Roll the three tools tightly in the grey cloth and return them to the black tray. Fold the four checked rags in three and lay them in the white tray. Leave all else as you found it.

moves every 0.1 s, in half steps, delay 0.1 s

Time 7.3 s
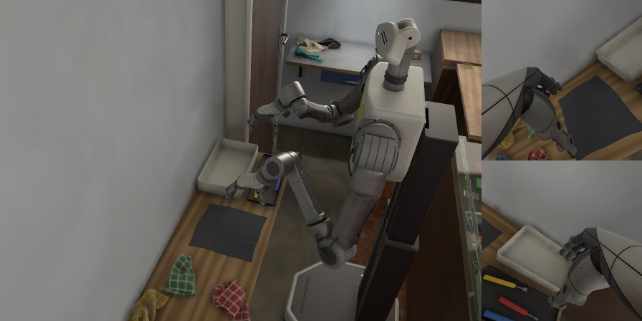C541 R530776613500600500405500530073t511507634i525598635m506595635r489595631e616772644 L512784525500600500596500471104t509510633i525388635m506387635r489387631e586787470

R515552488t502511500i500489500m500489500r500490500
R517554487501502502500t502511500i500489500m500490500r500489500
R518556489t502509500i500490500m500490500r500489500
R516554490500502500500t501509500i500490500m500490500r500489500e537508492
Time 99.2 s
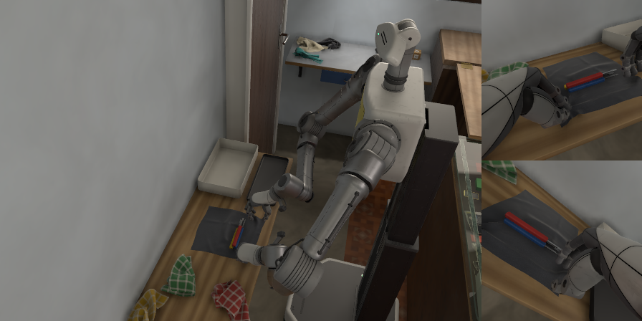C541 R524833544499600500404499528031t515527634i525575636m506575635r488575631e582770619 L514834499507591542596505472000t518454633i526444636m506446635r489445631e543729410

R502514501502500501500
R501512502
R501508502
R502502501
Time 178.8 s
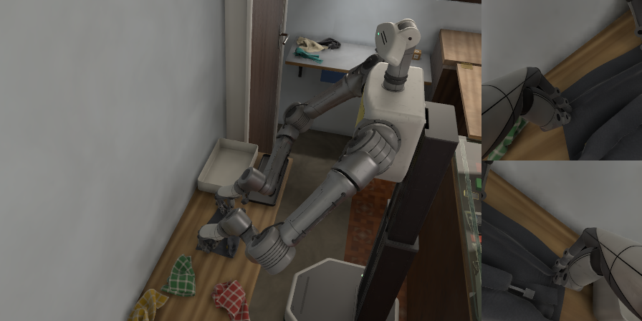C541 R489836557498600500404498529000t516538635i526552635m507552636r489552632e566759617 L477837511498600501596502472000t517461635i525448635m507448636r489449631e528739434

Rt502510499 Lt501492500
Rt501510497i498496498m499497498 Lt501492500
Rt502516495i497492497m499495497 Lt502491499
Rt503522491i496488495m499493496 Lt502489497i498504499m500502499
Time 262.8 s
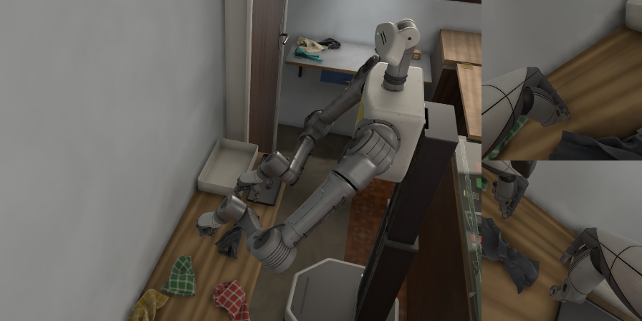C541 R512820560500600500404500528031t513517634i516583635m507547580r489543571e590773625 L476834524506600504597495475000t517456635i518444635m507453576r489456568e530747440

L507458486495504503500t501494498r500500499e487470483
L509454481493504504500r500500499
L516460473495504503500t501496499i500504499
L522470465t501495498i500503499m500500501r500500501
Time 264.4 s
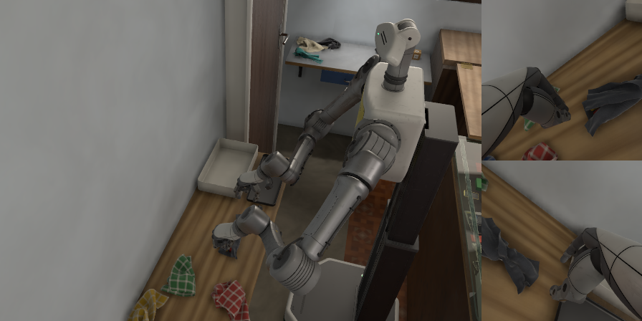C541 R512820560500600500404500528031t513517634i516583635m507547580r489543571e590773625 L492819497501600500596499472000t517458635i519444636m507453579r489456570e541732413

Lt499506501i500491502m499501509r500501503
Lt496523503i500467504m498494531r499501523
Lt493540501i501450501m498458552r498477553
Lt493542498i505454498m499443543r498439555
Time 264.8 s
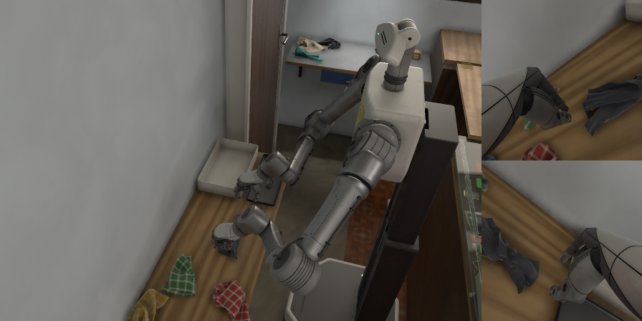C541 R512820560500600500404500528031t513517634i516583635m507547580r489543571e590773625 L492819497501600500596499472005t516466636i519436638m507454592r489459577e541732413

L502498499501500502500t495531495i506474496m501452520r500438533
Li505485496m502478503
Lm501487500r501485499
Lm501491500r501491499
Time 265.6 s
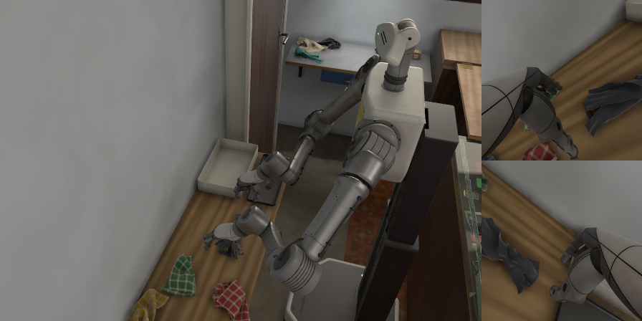C541 R512820560500600500404500528033t513517634i516585635m507547581r489543572e590773625 L492819497500600500596500472104t509511633i525386634m506388635r488387631e541732413

Rt497478498i506518499m499552545r498545556
Rt498485497i506514498m501560527r499571539
Rt499493498m502534507r501549514
Rm501517500r501521499
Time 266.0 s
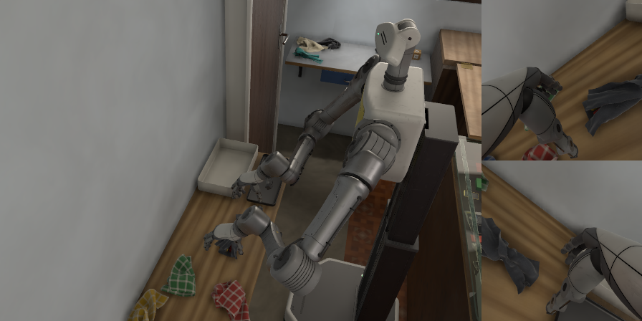C541 R512820560500600500404500528093t509493633i523609636m505596635r487586633e590773625 L492819497500600500596500472104t509510633i525388635m506388635r489387631e541732413

Rm500506500r501509498
hold
Rt501506501i500497501m500494501r500497500 Lt501494501i500506501m500504500r500503500
R502498499499500498500t501510501i500493501m500489500r500490500 Lt502490501i500510501m500507500r500507500
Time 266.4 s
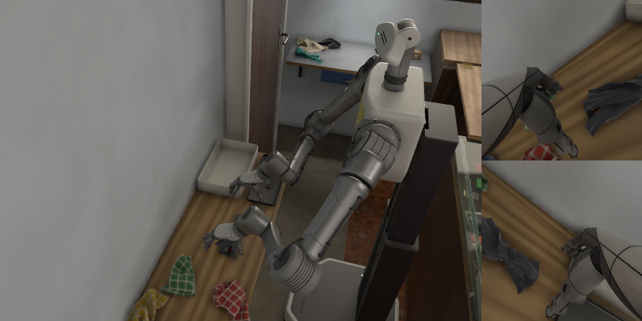C541 R512820560500600500404500528104t509490633i525613635m506612635r489612631e590773625 L492819497500600500596500472104t509510633i525387634m506388635r489387631e541732413

R503498495t502511501i500491500m500488500r500488500 L502500501t502488501i500512501m500510501r500509500
R505500495t502511500i500490499m500490500r500490500 L502500499t502489500i500510500m500510500r500510500
R505500495499500498500t502510500i500491499m500490500r500490500 L504500499t502490500i500510500m500511500r500510500
R505500495t502510500i500491500m500490500r500490500 L504502499t502490500i500510500m500511500r500510500
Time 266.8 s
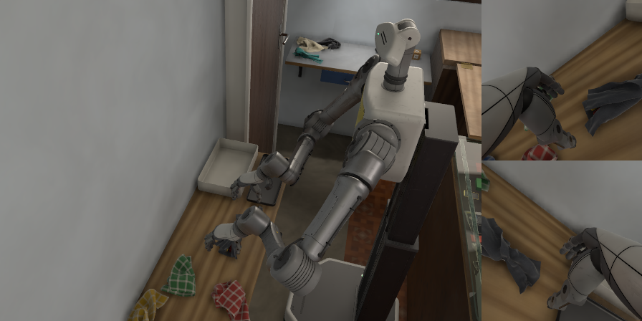C541 R512820559501600499404501528081t511503634i525601635m506599635r489599631e590773624 L492819497500600500596500472081t511497634i525401636m506398636r489397631e542732413

R504500493499500498500t502510500i500490500m500489500r500489500 L502502499t502490500i500511500m500511500r500510500
R504502493499500496500t502510500i500489500m500489500r500489500 L502502499t502489500i500511500m500511500r500511500
R504502493t502510500i500489500m500493500r500495500 L502502499t502490500i500511500m500510500r500511500
R504502491499500498500t500503500i500494500m500495500r500495500e490496492 L502504499t501491500i500510500m500510500r500511500
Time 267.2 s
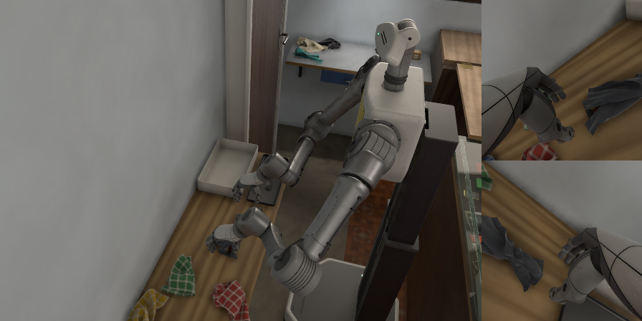C541 R513821558503600499404503528055t513516634i525588635m506585636r489585631e589773623 L492820497500600500596500472054t513484634i525415636m506413635r489411631e542732412

R504502491499500496500t500502500i500495500m500496500r500496500 L502504499t501491500i500510500m500510500r500511500
R504502493t500499500i500499500m500499500 L501504498t501492501i500510500m500511500r500511500
R504502493499500498500t500504500i500497500m500499500 L501504498t501491501i500511500m500511500r500510500
R504502491499500498500t500501500i500499500m500499500 L504506499t502491500i500506500m500511500r500510500
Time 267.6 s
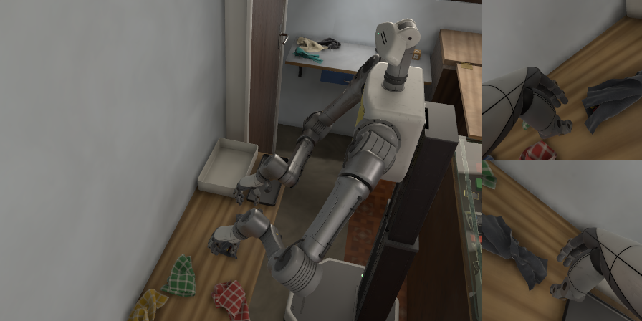C541 R513822555505600498404506528044t514520634i525581635m506580635r489580631e588773621 L492821496500600500596500472029t515473634i525428636m506426635r489425631e542733413

R504502491499500496500i499500500m500499500 L504506499i500506500m500505500r500505500
R504504491t500506499i500497499m500497499 L502506499t501495500i500504500m500505500r500505500
R502504493499500498500t500501500i500499500m501500500 L502506499t501496500r500504500
R502504493t500503500i500499500m500499500 L504506499t500496499i499504499m500503499
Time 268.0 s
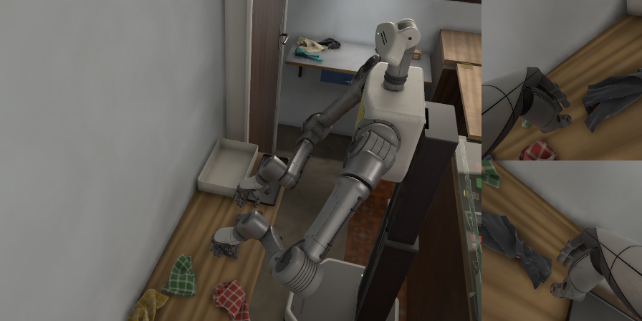C541 R514823553508600498404508528040t514523634i524579635m506578635r489579631e587773619 L492823496500600500596500472011t516464634i525437636m506436636r489434631e543734413

R502504493498500499500t500498500m500501500 L504508499t500498500i500501500m500501500
R504504493t500499500 L502508499
R502504493499500498500m500501500 L502506499i500499500
R502506493 L502506499
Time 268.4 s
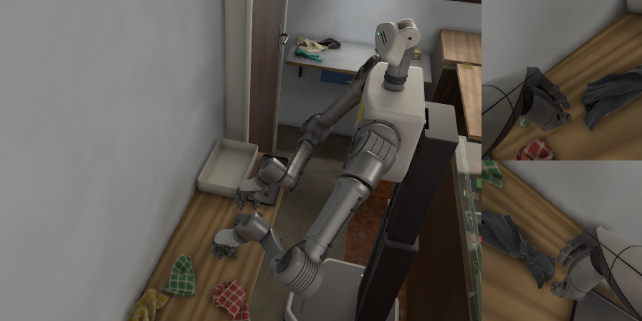C541 R514824551509600497404509528039t514523634i525579635m506578635r489579631e587774617 L492825495500600501596500472006t517461634i525439636m506438636r489438631e544735413

R503506495 L502508499
R503506495 L502508499
R501508496 L502508499
R501510498 L504510499
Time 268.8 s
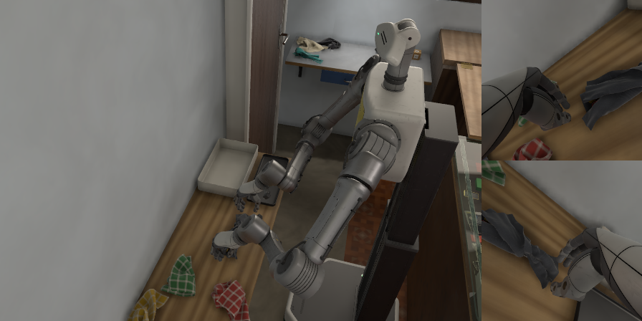C541 R514826550510599497405510528039t514523634i525579635m506579635r489579631e587774616 L492827495500600500596500472006t517461635i525439635m506438636r489438631e544736413

R501512498 L504512499
R501516498 L502514499
R501520496 L502516499e496506507
R501522496 L502516499
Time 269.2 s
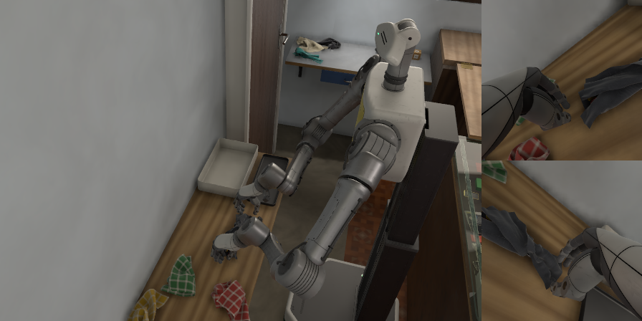C541 R514829549510599497405510528039t514523634i525579635m506579635r489579631e587774614 L492830494500600500596500472006t517461635i525439635m506438636r489438631e545738414

R501522498 L502516499
R501520498e495500495 L504514499
R502516499 L502512499
R502512501 L502508499
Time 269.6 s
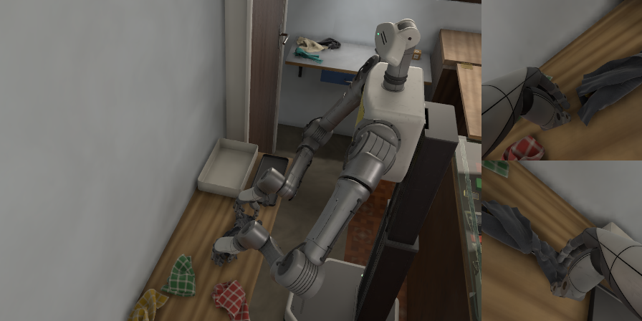C541 R513834548510599497405510528039t514523634i525579635m506579635r489579631e587775613 L492834494500600500596500472006t517461635i525439635m506438636r489438631e545740415

R502508501 L502504501
hold
hold
Ri501501501
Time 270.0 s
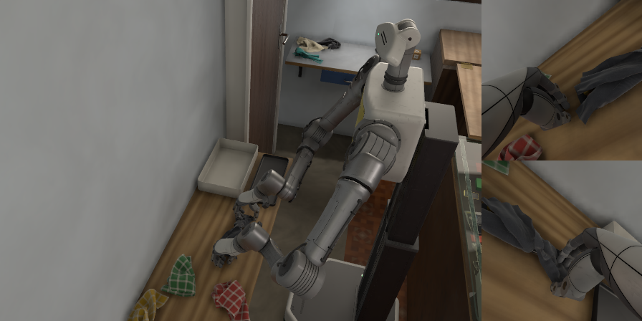C541 R513836548509600497405510528039t514523634i524578635m506579635r489579631e587775612 L492836494500600500596500472006t517461635i525439635m506438636r489438631e546741415

hold
L501498504
L504498507
Ri500502500 L506498513
R502502499499500498500 L507498519
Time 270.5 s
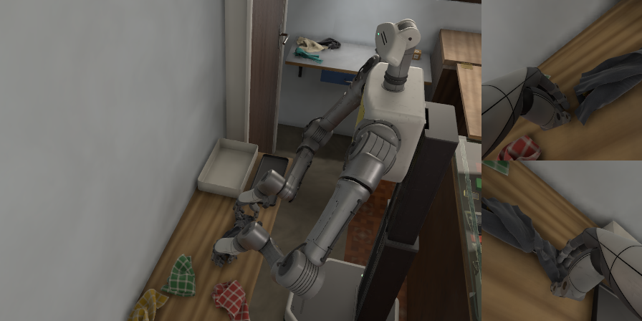C541 R513836548509600497405510528039t514523634i525577635m506579635r489579631e587775613 L493836495500600501596500472006t517461635i525439635m506438636r489438631e545741416

L508498521
Ri501503501 L509498520
L509498518
L506498515
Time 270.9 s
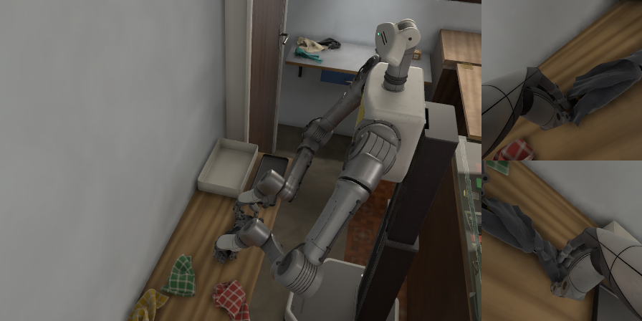C541 R513836548510599497405510528039t514523634i525578635m506579635r489579631e587775612 L494836499500600500596500472006t517461635i525439635m506438636r489438631e545744418

L504498509
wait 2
Ri500503501 Lt500501500i500499500m500499500
Lt499504500i500496500m500496500r500496500
Lt499507500i500492500m500493500r500493500
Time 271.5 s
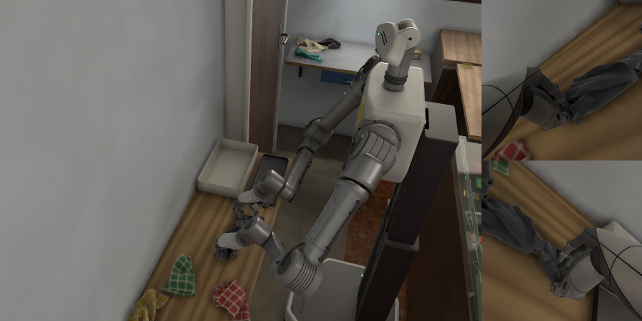C541 R513836548509600497405510528039t514523634i525578636m506579635r489579631e587775612 L494836500500600500596500472007t517461635i525438635m506438636r489437631e545745419

Ri501504500 Lt498510500i500490500m500490500r500490500
Lt498511500i500489500m500489500r500489500
Lt498511500i500489500m500489500r500489500
Lt498511499i500489500m500489500r500489500
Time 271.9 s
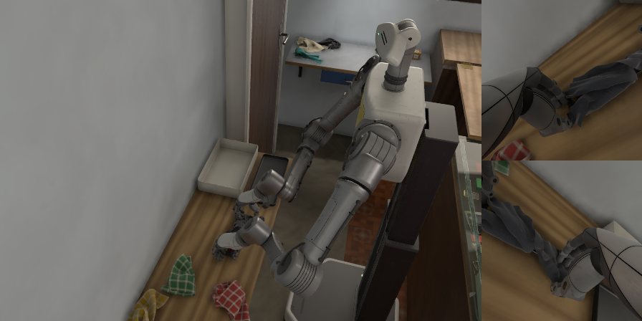C541 R513836548510600497405510528039t514523634i525578635m506579635r489579631e587775612 L494836500500600500596500472031t515473635i525426635m506425636r489425631e545745419

Lt498511499i500489500m500490500r500489500
Li500492500m500492500r500492500
hold
Ri500504501
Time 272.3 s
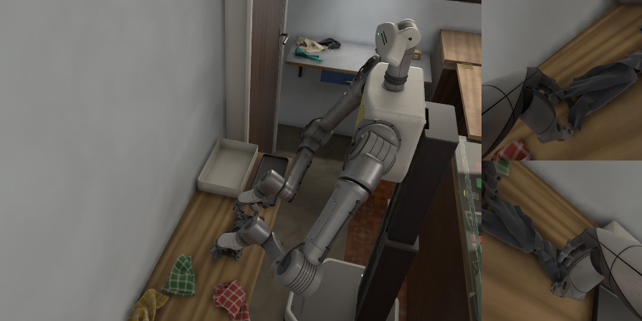C541 R513836548510599497405510528039t514523634i525578635m506579635r489579631e587775612 L494836500500600500596500472055t513485634i525413635m506413636r489413631e545745419

Lt500501500
hold
R503502503
L503498503
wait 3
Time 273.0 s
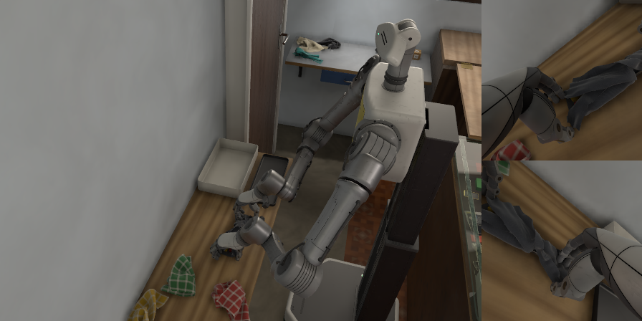C541 R513836547510599497405510528039t514523634i525579636m506579635r489579631e587775612 L495836501500600500596500472057t513486634i525413635m506412636r489412631e545745419

Ri501504500 L503498503
hold
hold
L503498503
hold
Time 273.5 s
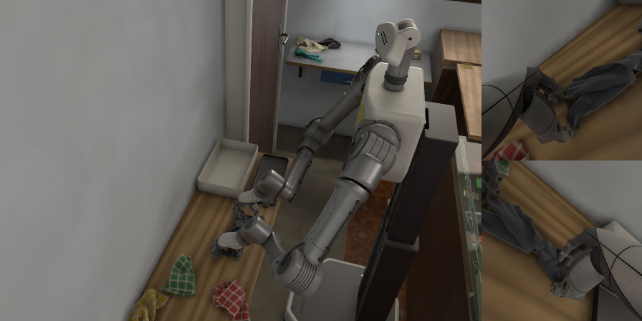C541 R513836548510599497405510528039t514523634i525579635m506579635r489579631e587775612 L495836501500600500596500472057t513486634i525412635m506412636r489412631e545745419

Ri500503501
L502500501
hold
L502498501
Ri500503501
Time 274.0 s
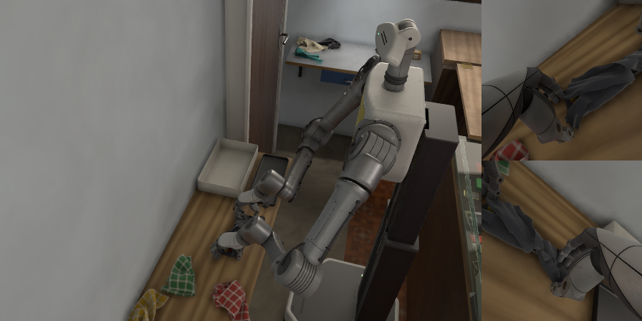C541 R513836548510599497405510528039t514523634i525579635m506579635r489579631e587775612 L495836501500600501596500472057t513486634i525412635m506412636r489412631e545745419

L502498501
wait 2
R503504503500500500500t500502500i500496500m500497500r500496500 L502498499
R501504504501500502500t501504500i500494499m500495500r500495500 L501496496
R501504504501502504500i500493499r500495500 L500496492
R503502503501500504500t501503500i500495500m500495500r500495500 L497496490
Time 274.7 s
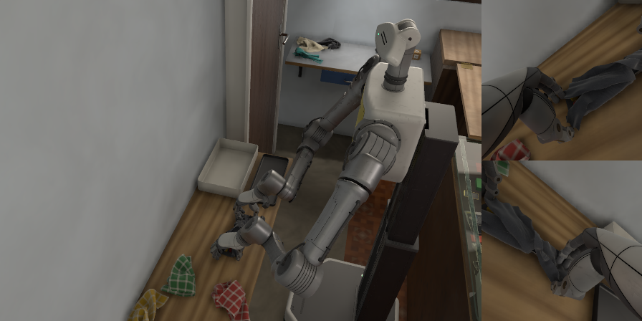C541 R513836548508600497404508528032t515526634i525574635m506575635r489575631e588775613 L495836500500600500596500472057t513486634i525412635m506412636r489412631e545745419

R502502501501500504500t500503500i500496500m500495500r500495500 L496494486
R501502502501500504500t500503500i500496500m500495500r500495500 L498494484
R501502502503500503500t501503500i500496500m500495500r500495500 L498494484e494484493
R501502504503500503500t501504500i500496500m500495500r500495500 L498494484
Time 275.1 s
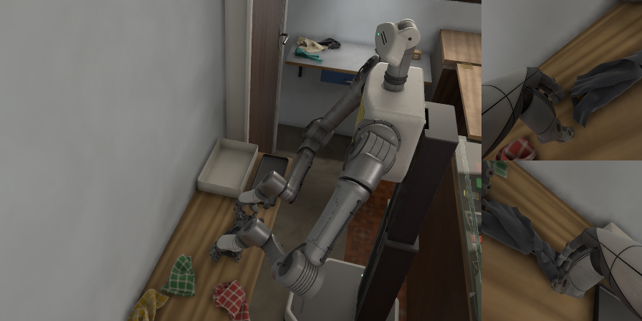C541 R512836548505600498404505528023t515529634i525569635m506569635r489569632e588776613 L494835497500600501596500472057t513486634i525412635m506412636r489412631e546743417

R501502504501500504500i500496500m500495500r500495500 L495490481
Rt501504500i500496500m500495500r500494500 L496486476
R501502502501500502500t501504500i500496500m500495500r500494500 L495480472
R501502502501500502500i500496500m500495500r500494500 L492476469
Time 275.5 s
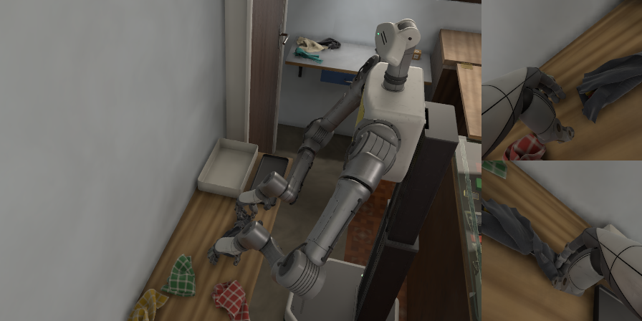C541 R512836548502600499404503528013t516534634i525564635m506562635r489562632e589776613 L493833492500600500596500472057t513486634i525412635m506412636r489412631e546739414

R502502501501500502500t501504500i500496500m500495500r500494500 L491472467
R502502501i500496500m500495500r500494500 L491470465
R501502502t501504500i500496500m500495500r500494500 L490468463
R501502502501500502500t501504500i500496500m500495500 L491468465
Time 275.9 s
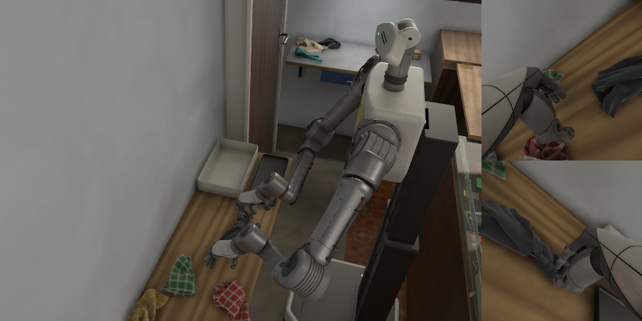C541 R511836548501600500404501528004t516537634i525559635m506556635r489554632e589776612 L490827485500600500596500472057t513486634i525412635m506412636r489412631e547732409

Rt501504500i500496500m500495500 L492472469
Rt501505500i500495500 L493474473
R503504503t501506500i500495499 L494478479
Rt501504499i499498499 L496484486e495480495
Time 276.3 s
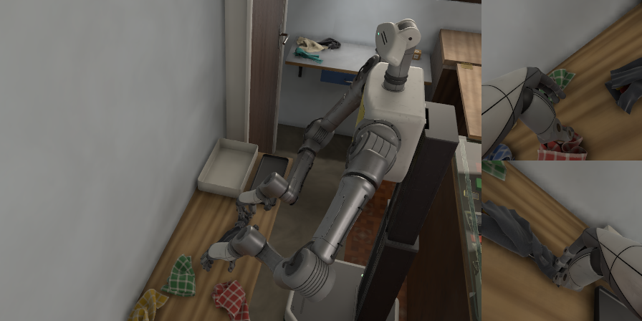C541 R511836548500600500404500528000t516539635i525555636m507553636r489551632e589776612 L488821478500600500596500472057t513486634i525412635m506412636r489412631e548725404

Rt501512496i498494498m500495498
Rt502520492i497490496m499493496 L500496500
Rt503525491i497487495m499492496
Rt503525491
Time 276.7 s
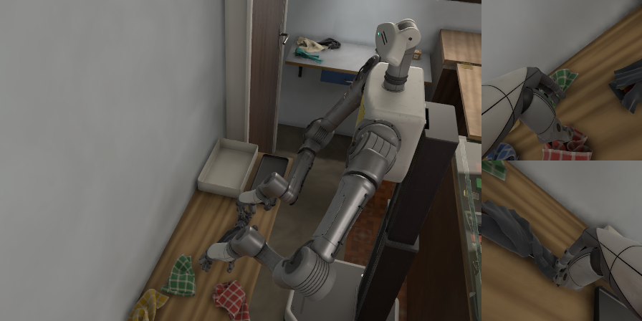C541 R511836548500600500404500528000t517539635i524553635m506552636r489551632e589776613 L487820476500600501596500472057t513486634i525412635m506412636r489412631e547722404

Rt503525491
R501496502t503525490
R500482500t503525490
R498466499t503525490
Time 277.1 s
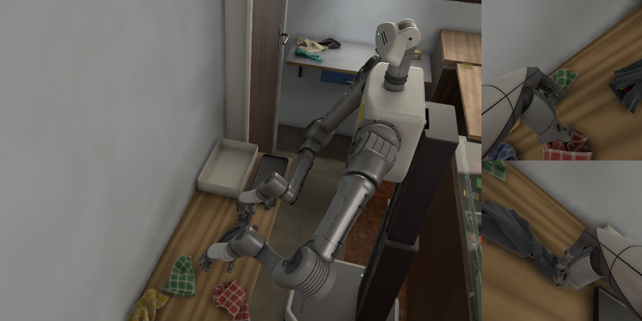C541 R511836548500600500404500528000t517540635i524552635m506552636r489551632e589776613 L487820476500600500596500472057t513486634i525412635m506412636r489412631e547722404

R497454497t503525491e484490502
R498450492t503525491e480490501
R497448490t503525491e481490497
R494446485t503525490e479490489
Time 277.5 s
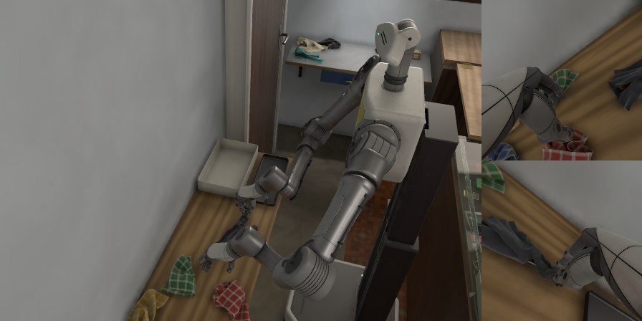C541 R510826547500600500404500528000t517540635i525553635m506552636r489551632e586774613 L487820476500600500596500472057t513486634i525412635m506412636r489412631e547722403

R491442480t503525490e474488480
R488442472t503525490e470488473
R484440465t503525490e466486466
R486446464t503525490e468486465
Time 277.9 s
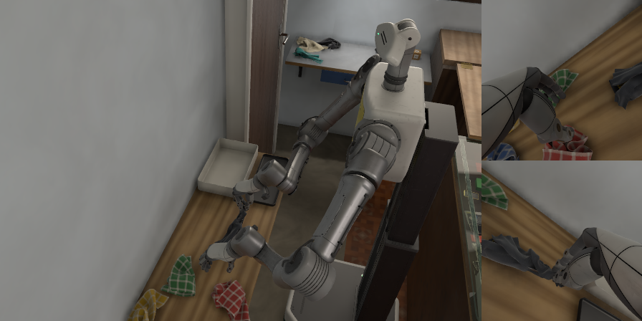C541 R507814542500600500404500528000t517540635i525553635m506552636r489551632e581772610 L487820476500600500596500472057t513486634i525412635m506412636r489412631e547722403

R488458470t503525490e473486470
R493474483t503525490
Rt503525490
R502496501t503525490
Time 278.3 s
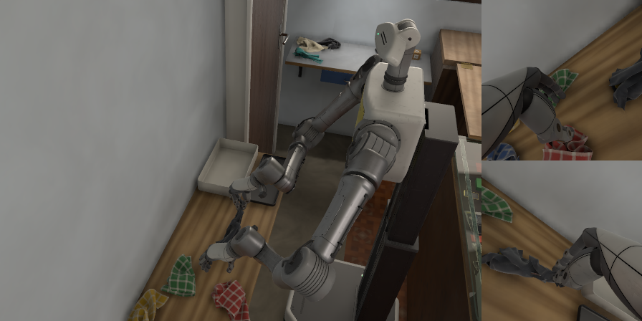C541 R505806536500600500404500528000t517540635i525553635m506552636r489551632e576770604 L487820476500600501596500472057t513486634i525412635m506412636r489412631e547722403

Rt503525490
Rt503525490
R498492494t503525490 L499498496
R493480483t503525490 L494494487
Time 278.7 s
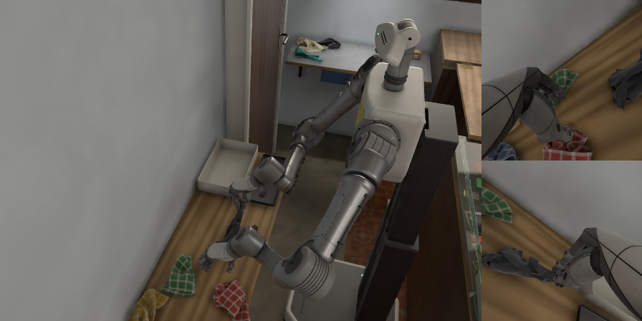C541 R505806536500600500404500528000t517540635i525553635m506552636r489551632e576770604 L487820476500600501596500472057t513486634i525412635m506412636r489412631e547722403

R489470474t503525490 L491492482
R486464469t503525490 L488490478
R483462467t503525490 L488490478
R484462469t503525490e464472472 L489488482
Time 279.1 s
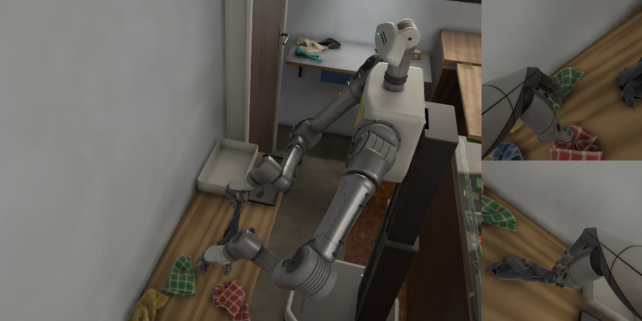C541 R501800530500600500404500528000t517540635i525553635m506552636r489551632e572768599 L484819472500600500596500472057t513486634i525412635m506412636r489412631e548720402

R487464473t503525490e457464485 L490488486
R488468478t503525490e454460491 L493488489
R489470480t503525490e457458495 L496490493
R489470482t503525490e459458494 L497488495
